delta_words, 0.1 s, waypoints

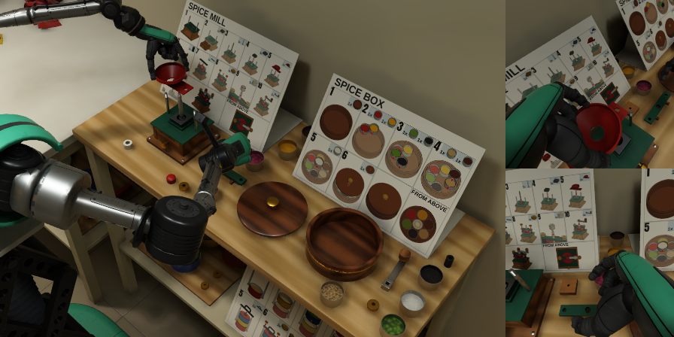R -76 1105 1125, -39 73 56, 82 0 57, 39, tips 15 10 124, 15 84 125, 6 43 74, -10 40 66, -22 39 59. L -222 1007 1320, 16 93 -34, -93 2 -38, 52, tips 16 -1 125, 16 -92 126, 6 -45 62, -10 -43 56, -22 -42 51. Base. Camera 1231, 0 72 69, 100 0 0

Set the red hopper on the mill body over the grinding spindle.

R right 0 close 1t500500500m500500500r500500500l500500500 L right 21 down 1 near 28 tipaway 0 close 15t504456494i503542494m500501501r500500500l501501501 B500500500
